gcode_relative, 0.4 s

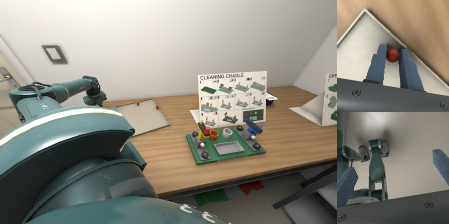R 329 -319 321, 0 0 -100, 0 -100 0, 110. L 129 826 30, -6 25 -97, 97 24 0, 20. Base. Head 49 37. Camera 86 66 467, 52 61 -60, 76 -65 0

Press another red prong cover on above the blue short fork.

T2 G91 G1 X0.1 Y0.0 Z1.9 A0.0 B0.0 C0.0 S0.0
